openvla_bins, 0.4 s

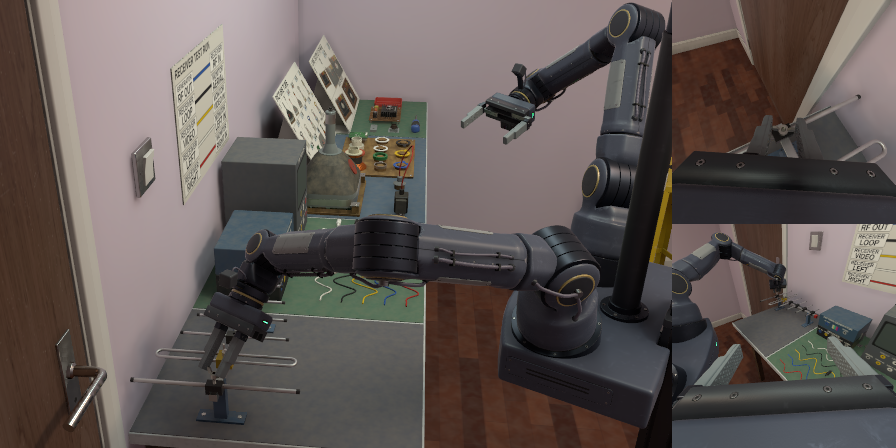R 352 -220 1789, -69 55 -47, -71 -38 60, 110. L -213 250 1336, -42 89 -19, -81 -27 52, 29. Base. Camera 958, 1 -89 -45

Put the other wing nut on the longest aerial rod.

128 128 128 128 128 128 255 128 134 132 128 128 128 1 128 128 128
